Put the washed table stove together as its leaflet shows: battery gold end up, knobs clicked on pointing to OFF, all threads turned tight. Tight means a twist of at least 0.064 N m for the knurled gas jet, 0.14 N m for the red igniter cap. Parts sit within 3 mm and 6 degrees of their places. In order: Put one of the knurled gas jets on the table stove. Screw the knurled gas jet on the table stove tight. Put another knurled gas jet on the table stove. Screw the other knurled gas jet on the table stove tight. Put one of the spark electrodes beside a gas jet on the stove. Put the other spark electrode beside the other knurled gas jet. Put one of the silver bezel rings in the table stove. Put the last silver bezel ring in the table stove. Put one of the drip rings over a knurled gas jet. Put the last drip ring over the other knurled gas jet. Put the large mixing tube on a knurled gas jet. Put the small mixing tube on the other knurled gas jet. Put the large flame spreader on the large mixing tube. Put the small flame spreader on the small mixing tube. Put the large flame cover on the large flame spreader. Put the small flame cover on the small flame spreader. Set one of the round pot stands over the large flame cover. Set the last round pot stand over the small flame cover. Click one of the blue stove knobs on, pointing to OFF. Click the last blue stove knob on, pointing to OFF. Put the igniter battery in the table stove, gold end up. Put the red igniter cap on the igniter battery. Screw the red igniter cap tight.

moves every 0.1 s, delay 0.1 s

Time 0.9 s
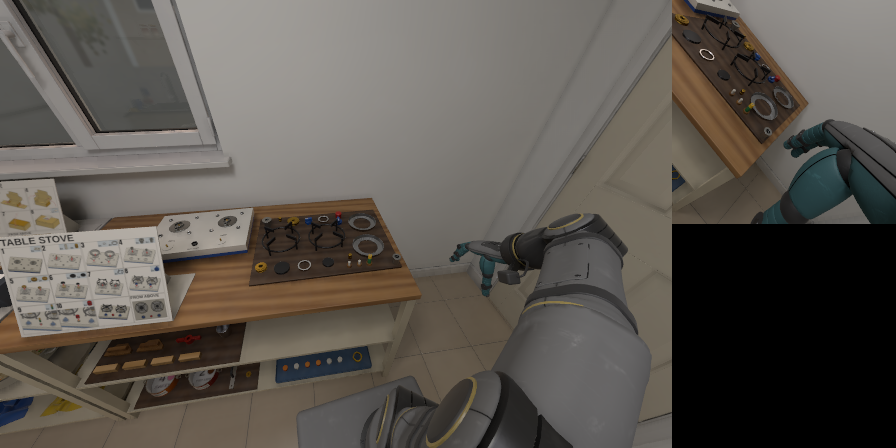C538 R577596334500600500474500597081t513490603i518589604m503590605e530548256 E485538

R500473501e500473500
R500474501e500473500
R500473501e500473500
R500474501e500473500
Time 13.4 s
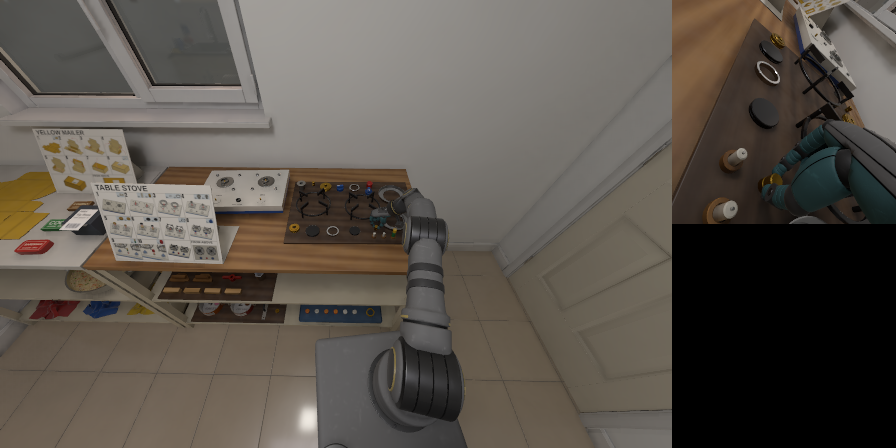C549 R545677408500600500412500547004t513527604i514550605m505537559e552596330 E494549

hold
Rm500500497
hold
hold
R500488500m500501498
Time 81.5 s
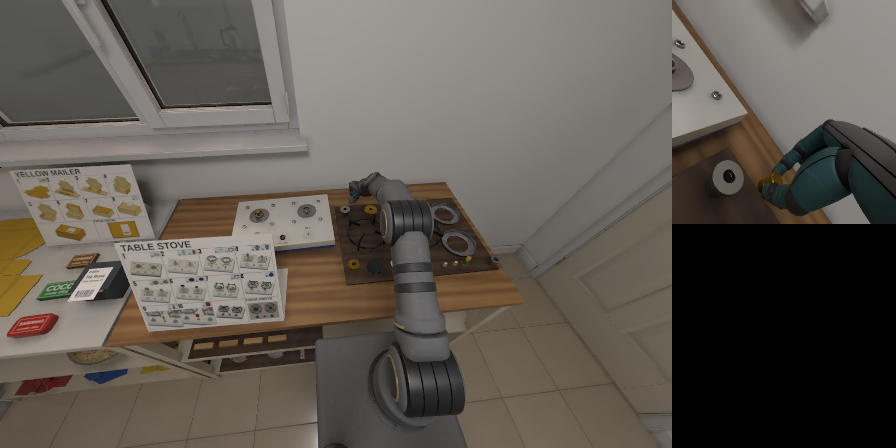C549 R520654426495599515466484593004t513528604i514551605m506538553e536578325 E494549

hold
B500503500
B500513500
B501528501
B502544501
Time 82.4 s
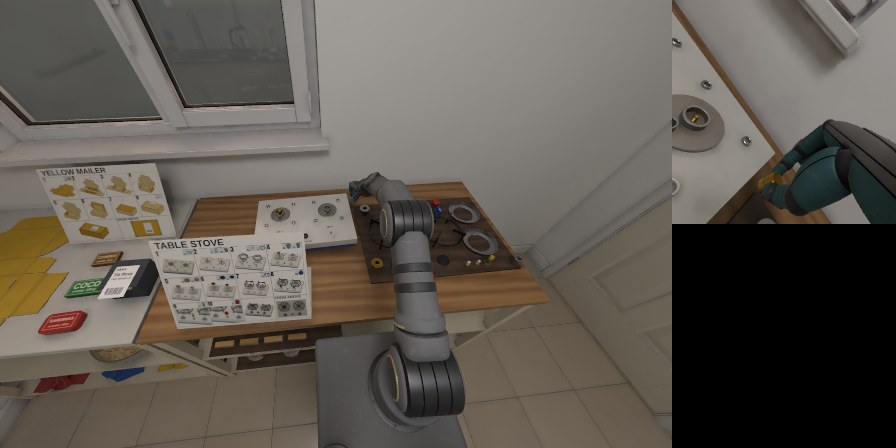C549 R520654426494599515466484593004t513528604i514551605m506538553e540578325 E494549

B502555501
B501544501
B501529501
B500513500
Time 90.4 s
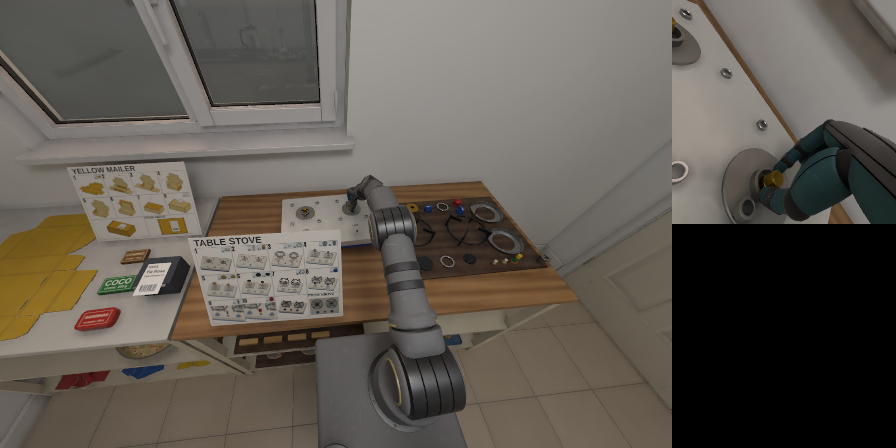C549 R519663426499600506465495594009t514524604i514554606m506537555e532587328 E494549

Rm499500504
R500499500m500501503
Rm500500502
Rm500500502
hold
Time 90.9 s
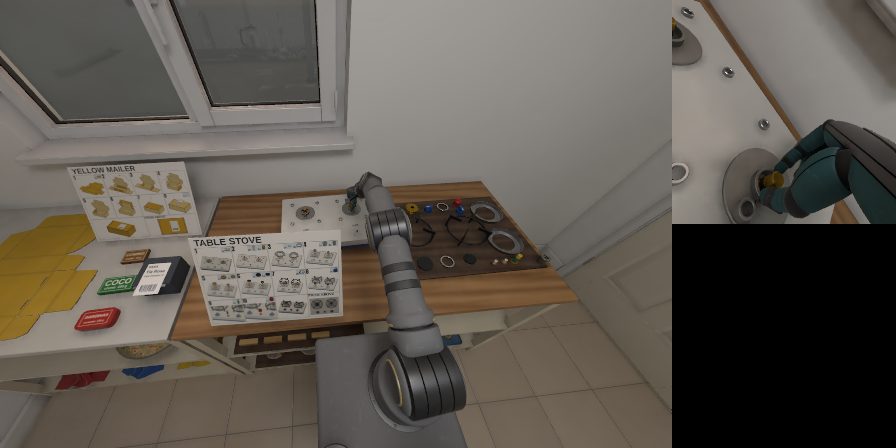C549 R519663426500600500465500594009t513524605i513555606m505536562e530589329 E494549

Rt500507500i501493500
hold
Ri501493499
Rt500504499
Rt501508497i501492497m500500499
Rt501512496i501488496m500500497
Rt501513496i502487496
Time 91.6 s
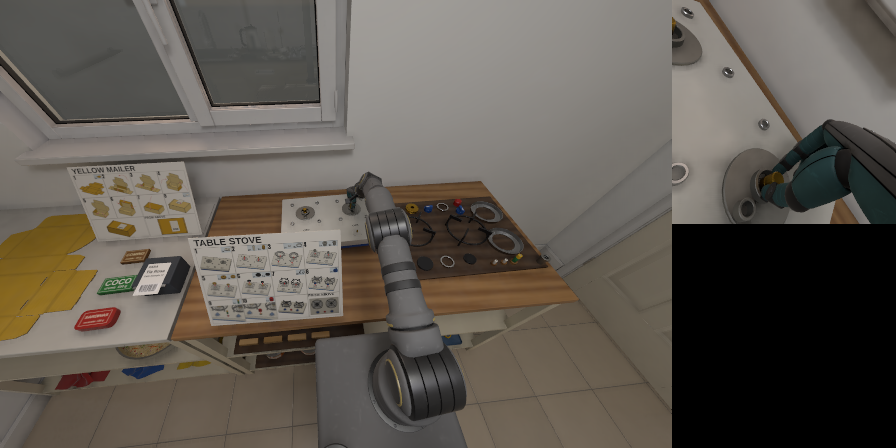C549 R519663426500600500465500594004t513528605i513551606m505537562e530589329 E494549

Rt501512496m500500497
Rm500500497
hold
hold
Rm500500497
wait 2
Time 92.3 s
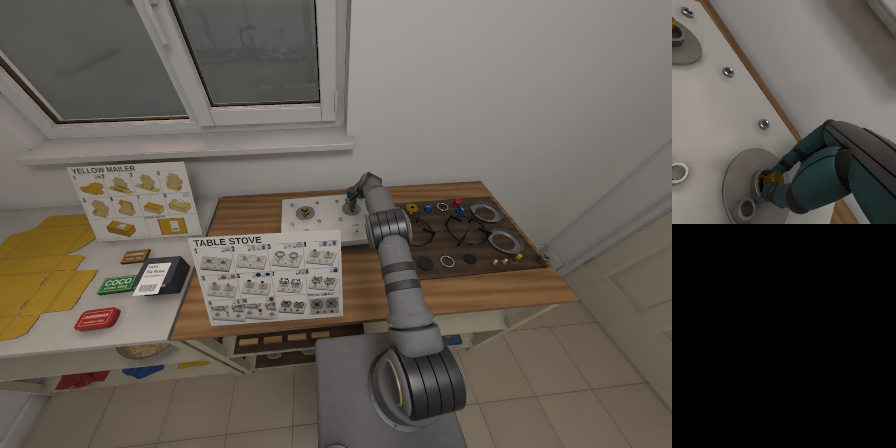C549 R519663426500600500465500594003t513528605i514550606m505537557e530589329 E494549

Rm500500498
hold
hold
Rm500501498
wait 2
Rt501506498i501495498m500499502
Rt500496500i500504500m500499503
Rt498496500i501505500m500499503
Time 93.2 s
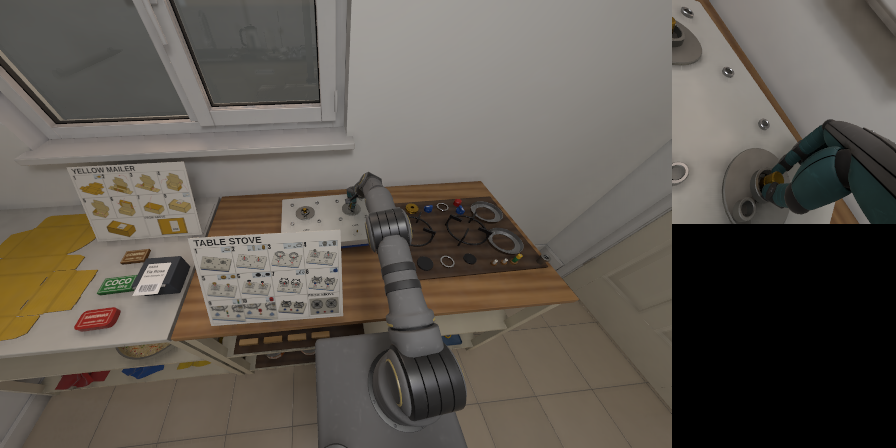C549 R519663426500600500465500594004t513528605i514550606m505538552e530589329 E494549

Rt495497500i505503500m500500503
Rt491501500i509499500
Rt490505500i510495500m500500502
Rt493506500i506494500
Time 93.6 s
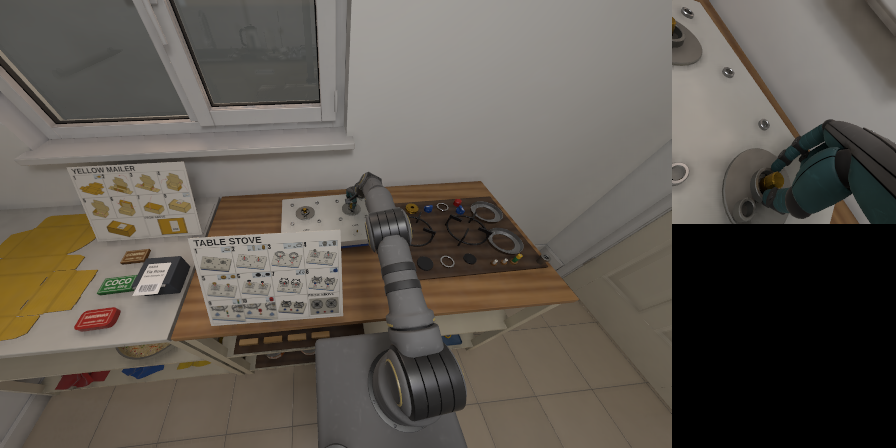C549 R519663426500600500465500594008t508524605i519554606m505537557e530589329 E494549

Rt500508500i500492499m500500501
Rt507510499i495489498m500500501
Rt510512498i494488496
Rt510507499i495492498m500500501
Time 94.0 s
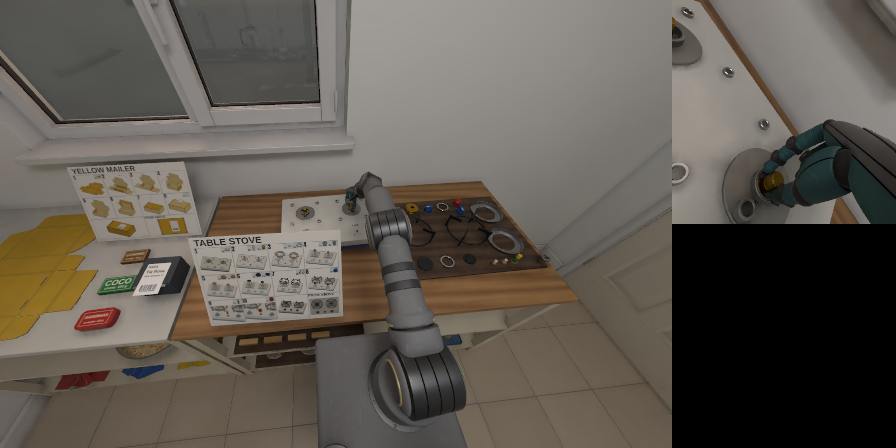C549 R519663426500600500465500594000t503531605i524547606m505537558e530589329 E494549

Rt510507499i496493497
Rt510507498i496492497
Rt510508497i496491496
Rt510510497i496491496
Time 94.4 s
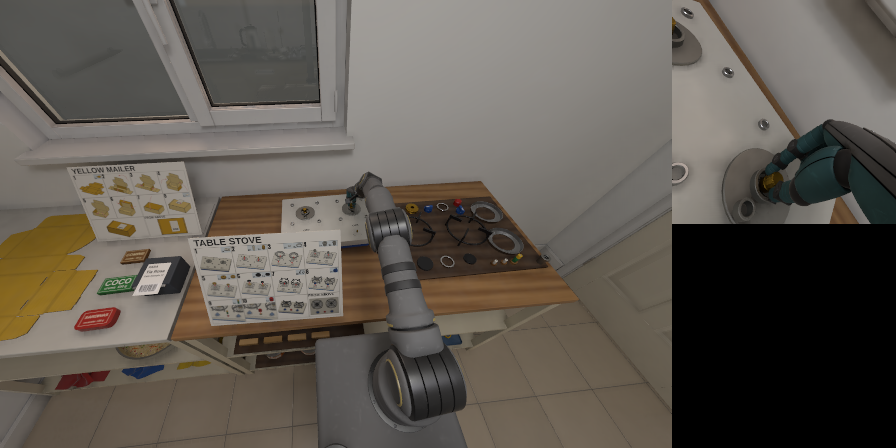C549 R519663426500600500465500594000t506531605i521547606m505537559e530589329 E494549

Rt510511496i496490495
Rt510512496
Ri498489496
Ri499488496
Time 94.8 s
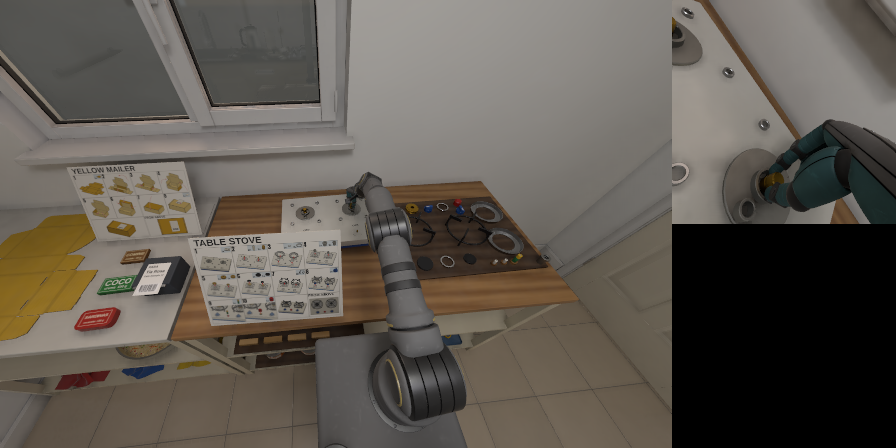C549 R519663426500600500465500594002t510528605i516549606m505537559e530589329 E494549

Rt503499500i497501500
Rt503496500i498504500m500500501
Rt501496500i498504500
Rt497497500i502503500
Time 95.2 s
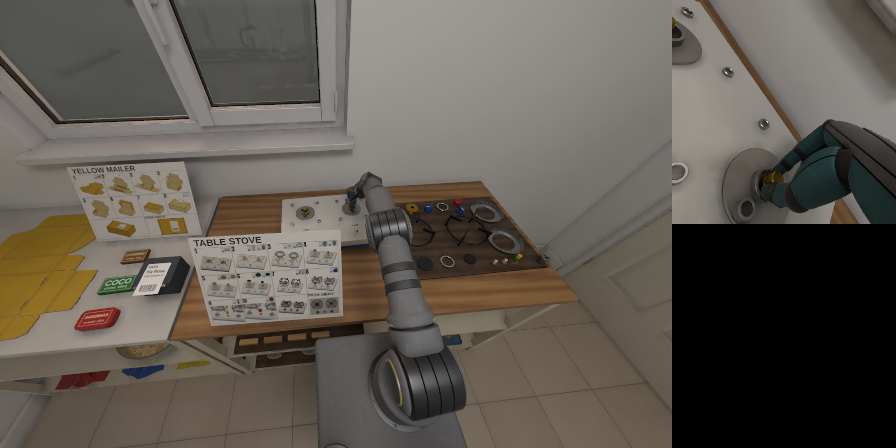C549 R519663426500600500465500594005t513527605i513551606m505537559e530589329 E494549

Rt492500500i508500500
Rt488504500i512497500
Rt489506500i511495500
Rt495508499i504493499
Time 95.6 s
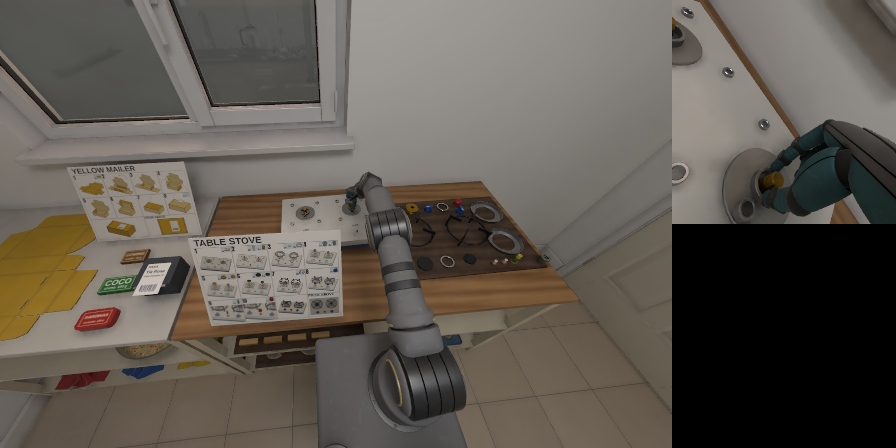C549 R519663426500600500465500594009t509524605i518554606m505537560e530589329 E494549

Rt504510499i497490498
Rt510512498i494487496
Rt512507499i495491497
hold
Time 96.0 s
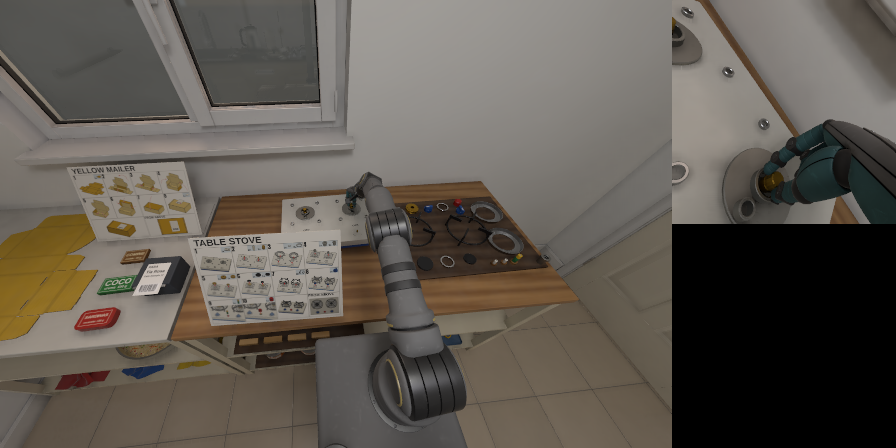C549 R519663426500600500465500594000t504532605i523545606m505537560e530589329 E494549

Rt510507498i495493497
Rt510508498
Rt510509497i495491496
Rt510511496
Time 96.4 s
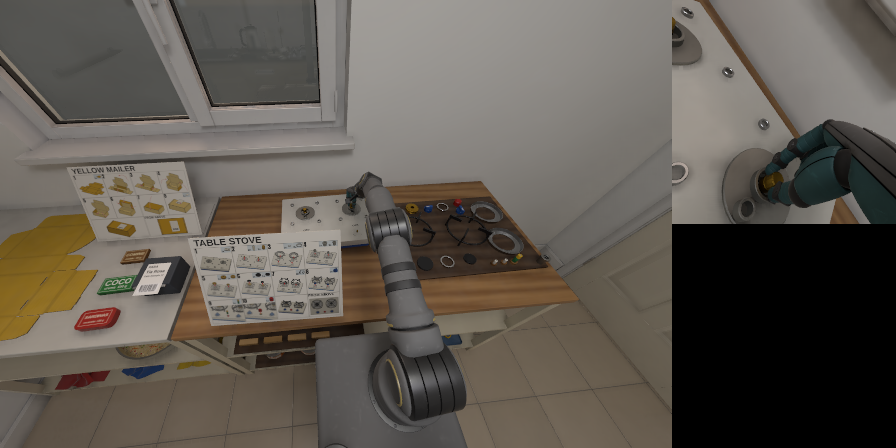C549 R519663426500600500465500594000t506530605i520547606m505537560e530589329 E494549

Ri496490496
hold
Rt508513496
Rt504500500i498501500
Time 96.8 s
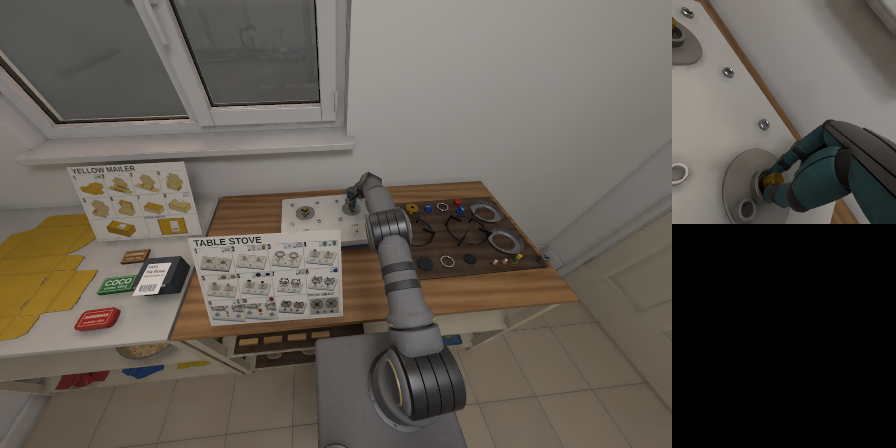C549 R519663426500600500465500594003t510528605i516549606m505537560e530590329 E494549

Rt503498500i499503500
Rt502496499i499505500
Rt499497499i500503499
Rt493498500i505501500
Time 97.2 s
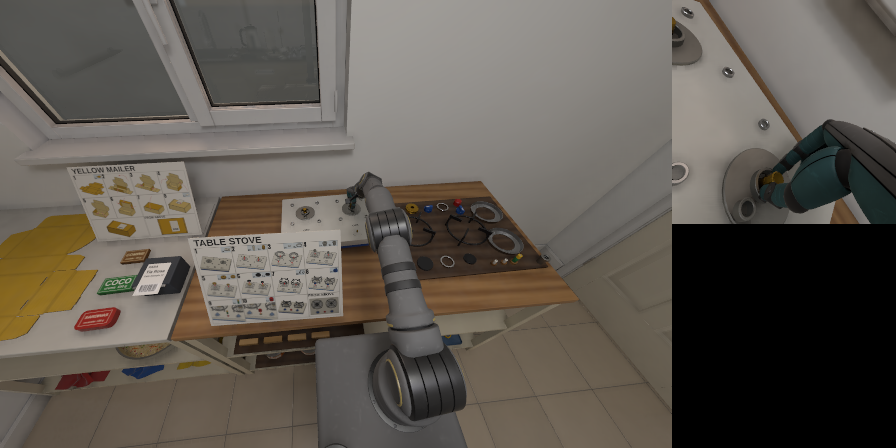C549 R519663426500600500465500594006t514526605i513552606m505537560e530590329 E494549

Rt489502500i510498500
Rt488505500i511495500
Rt493507500i507494500
Rt501509500i500492499
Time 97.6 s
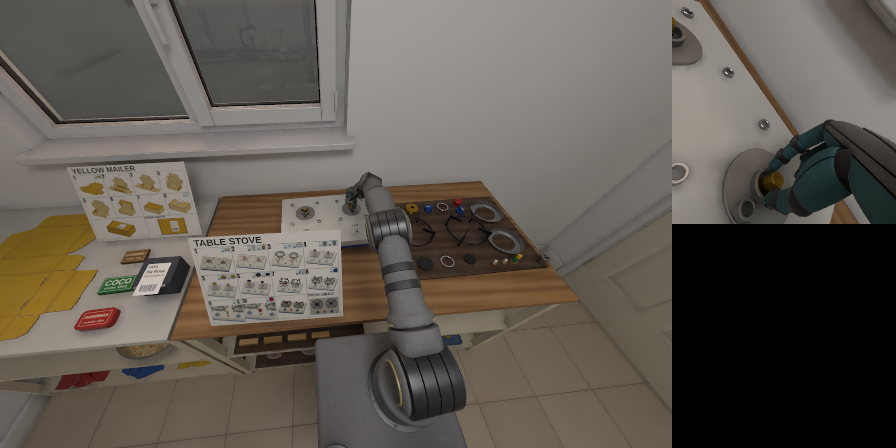C549 R519663426500600500465500594006t505526605i522552606m505537560e530589329 E494549

Rt508512498i495489497
Rt510512498i493487496
Rt510507499i495492498
hold
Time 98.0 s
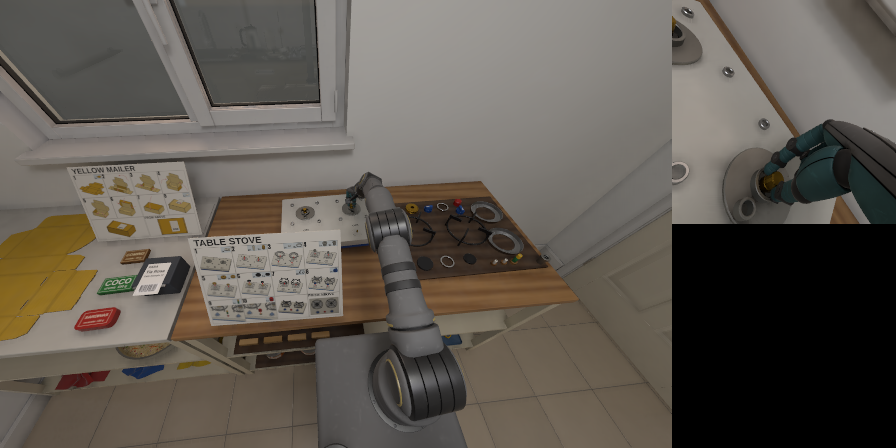C549 R519663426500600500465500594000t504532605i522546606m505537560e530589329 E494549

Rt511508498i497492497
Rt510509497i496491496
Rt510510496
Ri496490495
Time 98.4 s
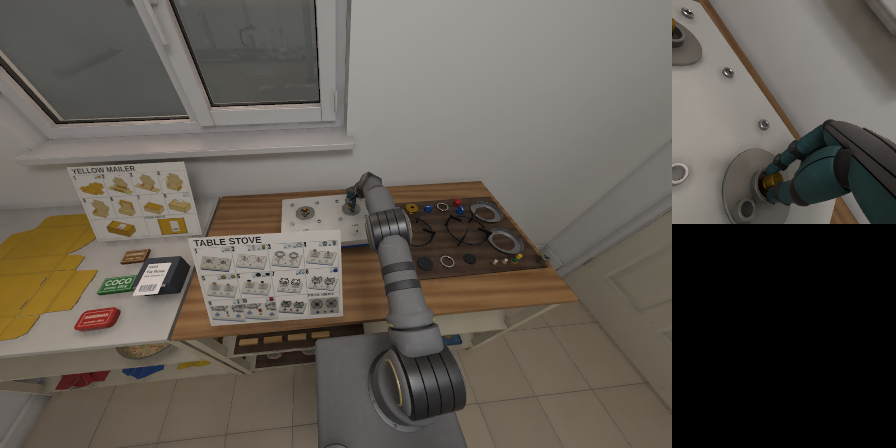C549 R519663426500600500465500594000t507530606i520547607m505537560e530589329 E494549

Rt509513495
hold
hold
Rt502499500i499502500
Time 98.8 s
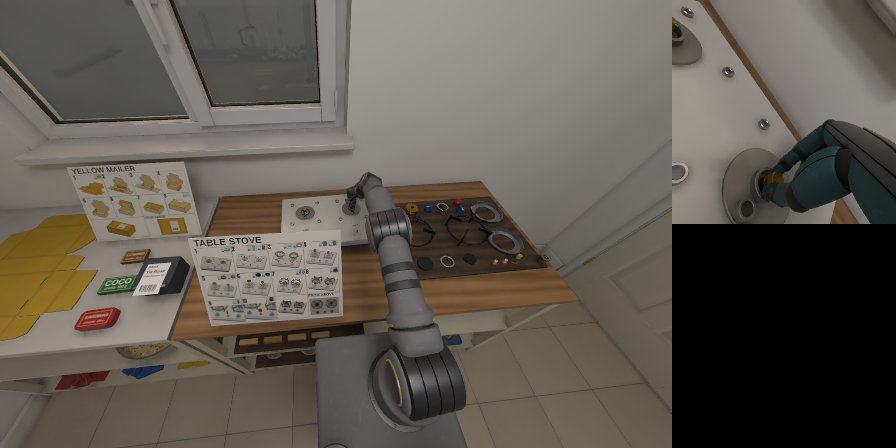C549 R519663426500600500465500594003t512528605i514550606m505537560e530590329 E494549

Rt501496500i499504500
Rt500496500i499504500
Rt496497500i503503500
Rt491500500i509500500
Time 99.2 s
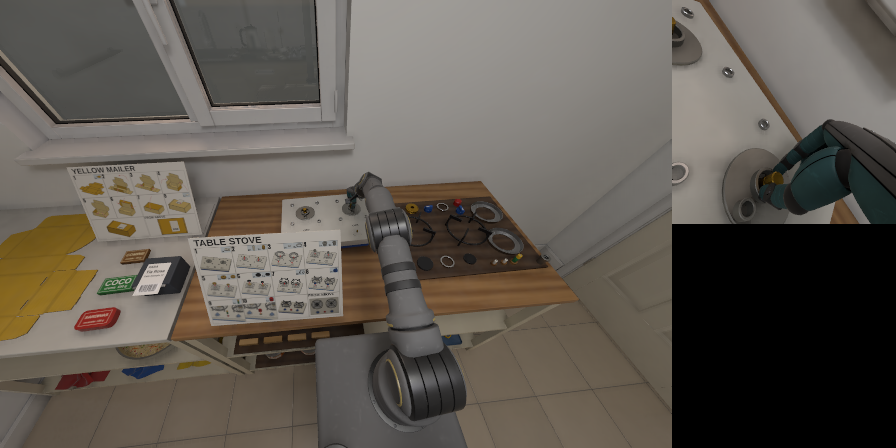C549 R519663426500600500465500594007t514525605i513553606m505537560e530589329 E494549

Rt488504500i512496500
Rt490507500i509494500
Rt497508499i503492499
Rt505511499i496490498
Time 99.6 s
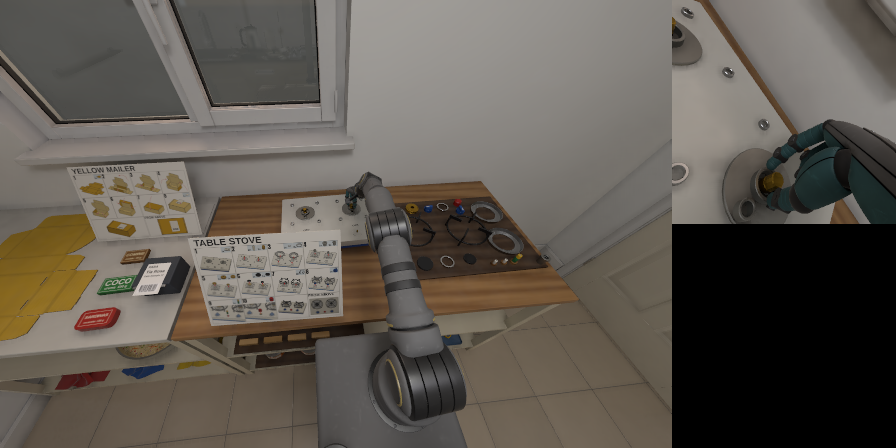C549 R519663426500600500465500594007t505526605i523552606m505537560e530589329 E494549

Rt510512498i493487497
Rt511507499i495492498
hold
Rt510507498i496493496
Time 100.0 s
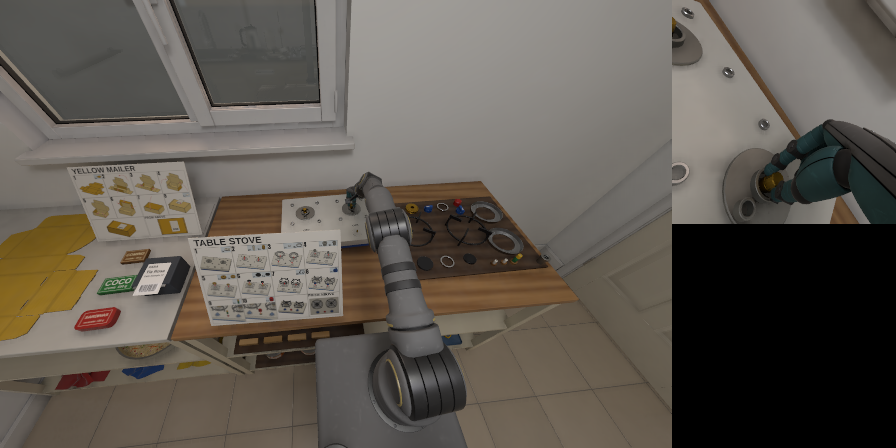C549 R519663426500600500465500594000t504532605i522546606m505537560e530589329 E494549

Rt510509497i496492496
Rt510510497i496491496
Rt510511496i497490496
Ri497489496
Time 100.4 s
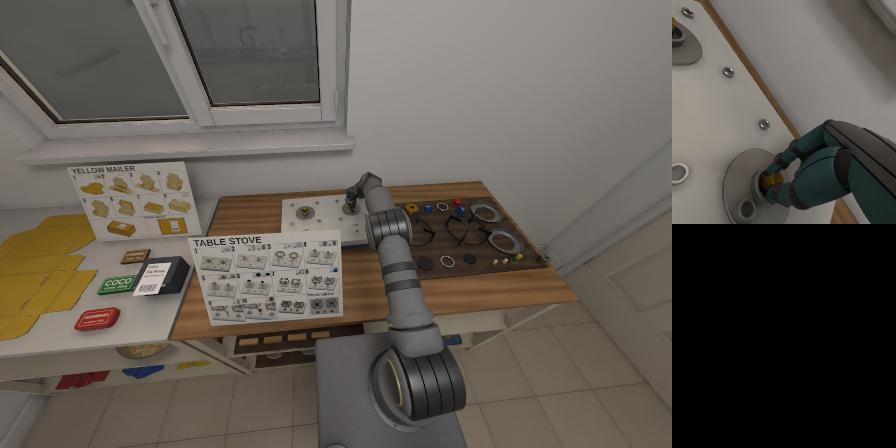C549 R519663426500600500465500594000t507529605i519548606m505537560e530589329 E494549

Rt509513496i497489496
hold
Rt504500500i498501500
Rt503497500i499504500
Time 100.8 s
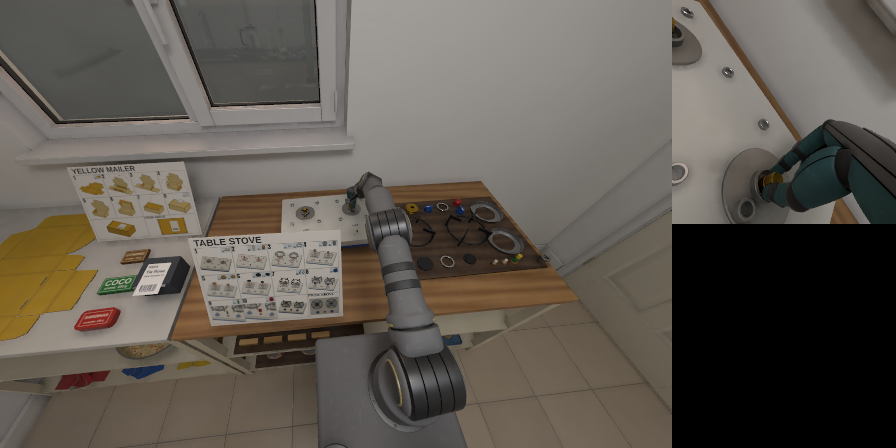C549 R519663426500600500465500594003t512528605i514550606m505537560e530590329 E494549

Rt502496499i499505499
Rt498497499i501503499
Rt492499500i506501500
Rt488503500i511497500
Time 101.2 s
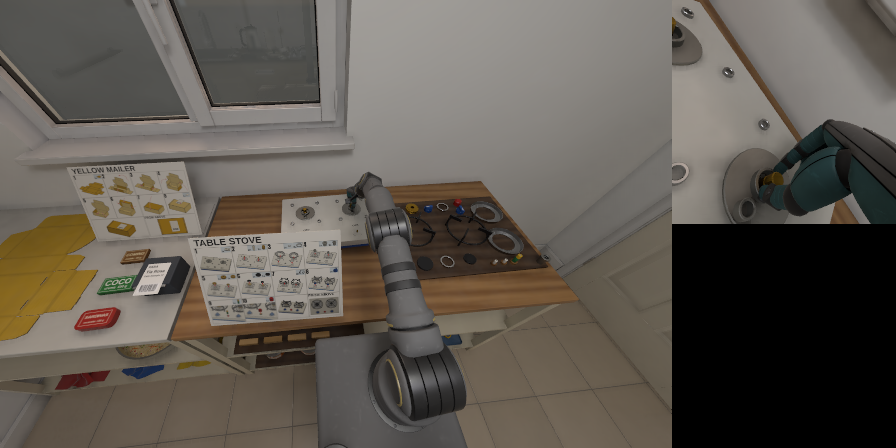C549 R519663426500600500465500594008t515525605i513553606m505537560e530589329 E494549

Rt488506500i511495500
Rt495507500i506493500
Rt503509499i499491499
Rt509512498i494488497
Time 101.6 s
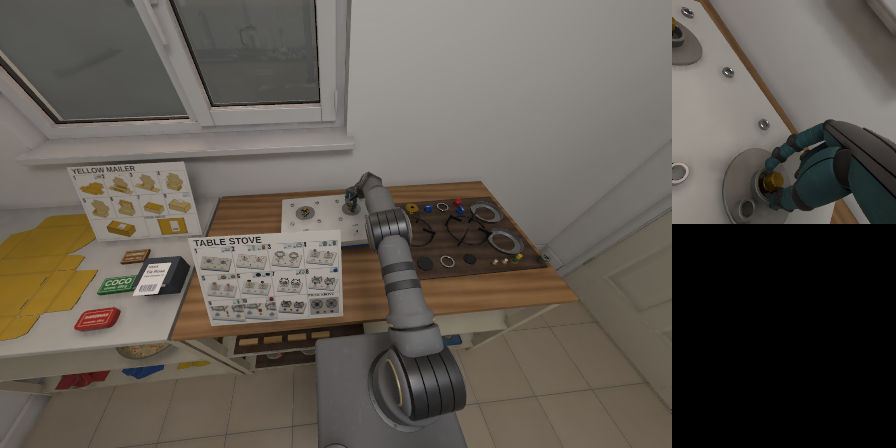C549 R519663426500600500465500594003t502528605i525550606m505537560e530589329 E494549

Rt510511498i494488496
Rt510507499i495493497
hold
Rt510507498
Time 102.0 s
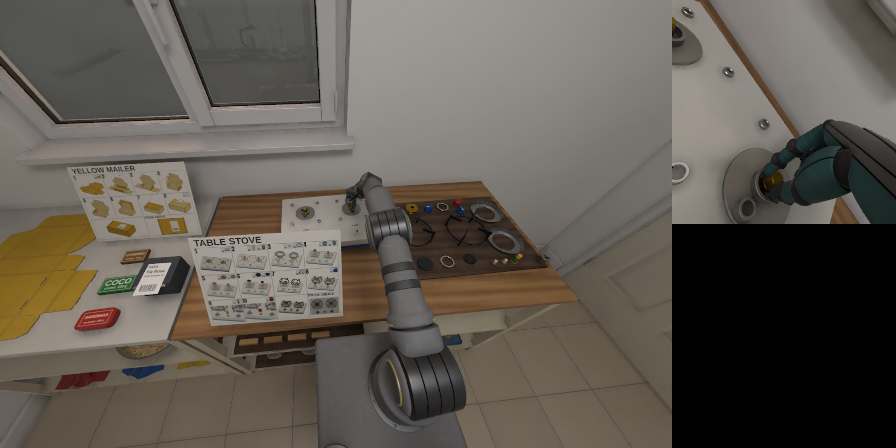C549 R519663426500600500465500594000t505532605i522545606m505537560e530589329 E494549

Rt510509497i496492496
Rt510510496i496491496
Rt510511496i496490496
Rt509512496i497489496
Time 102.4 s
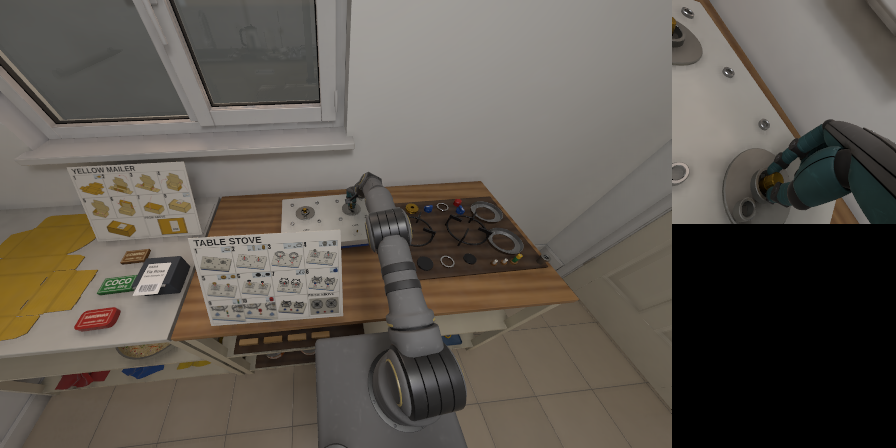C549 R519663426500600500465500594000t507529605i519548606m505537560e530589329 E494549

hold
hold
Rt502498500i498502500
Rt502496500i499505500
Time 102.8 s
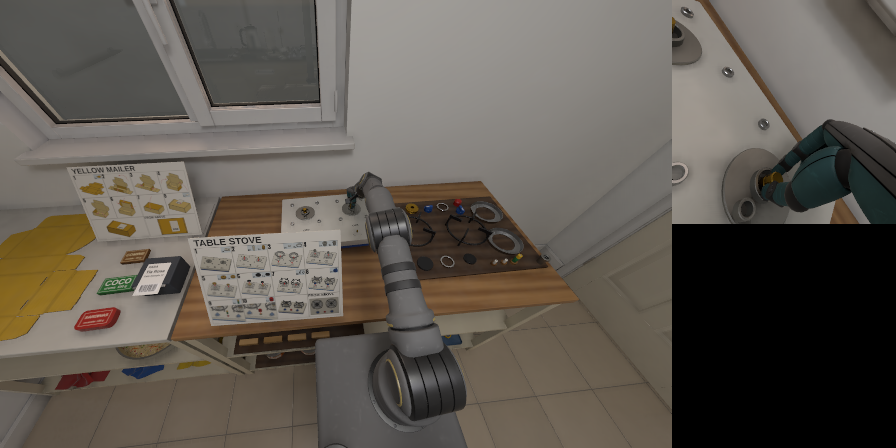C549 R519663426500600500465500594003t513528605i514550606m505537560e530590329 E494549

Rt500496500
Rt495498500i505503500
Rt489501500i509499500
Rt488505500i512495500
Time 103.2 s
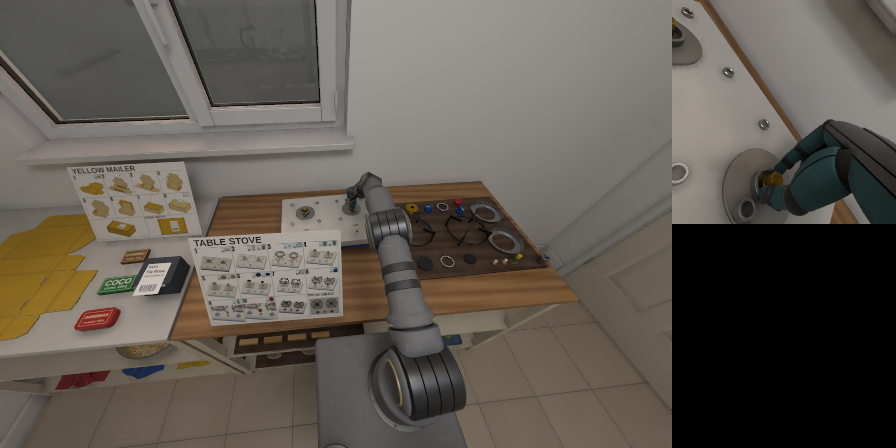C549 R519663426500600500465500594009t513524605i514554606m505537560e530589329 E494549

Rt492507499i508494499
Rt499509499i501492499
Rt506511498i495489497
Rt510511498i494488497
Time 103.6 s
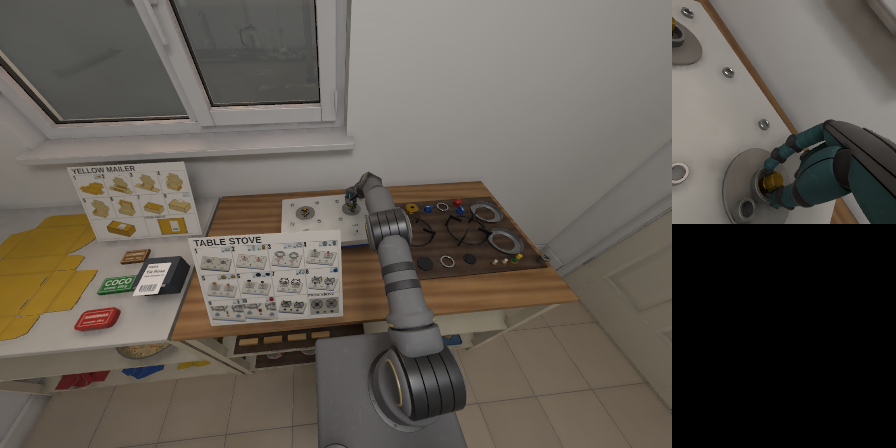C549 R519663426500600500465500594000t502530605i525549606m505537560e530589329 E494549

Rt511507499i496492498
hold
Rt510507498i496492496
Rt510508497i495492496
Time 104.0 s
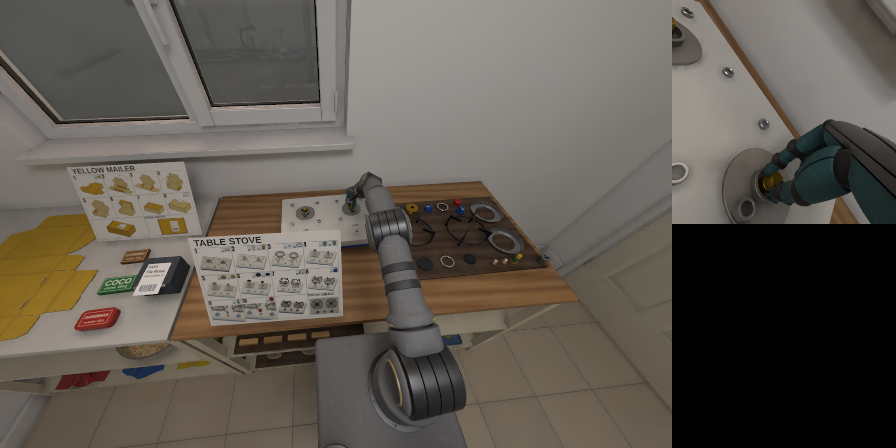C549 R519663426500600500465500594000t505531605i522546606m505537560e530589329 E494549

Rt510509497i495491496
Rt510511496
Ri497489496
Rt509513496
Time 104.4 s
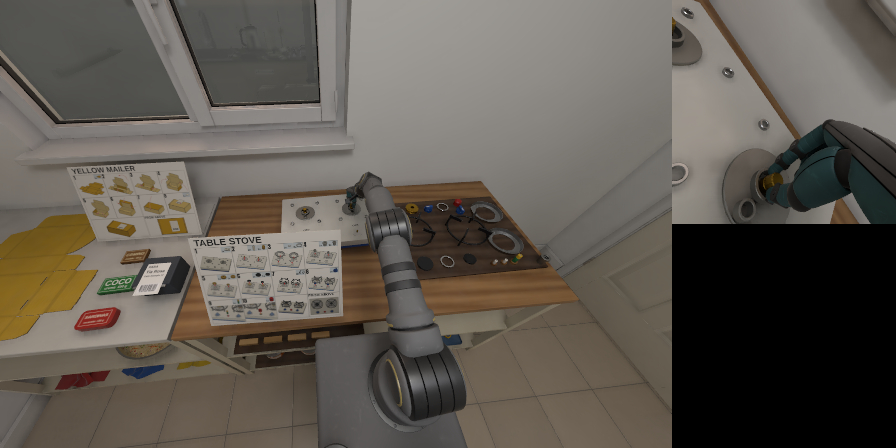C549 R519663426500600500465500594002t508528605i517549606m505537560e530590329 E494549

hold
Rt504499500i498501500
Rt503496500i499504500
Ri499505500
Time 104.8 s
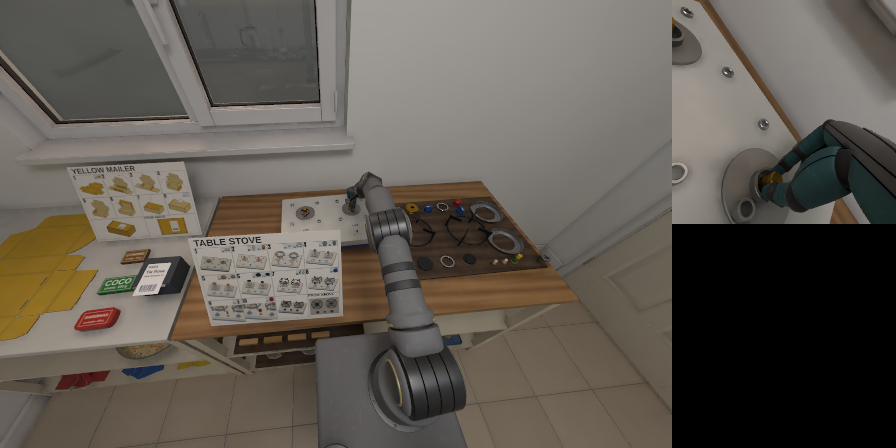C549 R519663426500600500465500594004t513527605i514550607m505537560e530590329 E494549

Rt497497499i502503499
Rt491500500i507500500
Rt488504500i511497500
Rt489506500i510495500
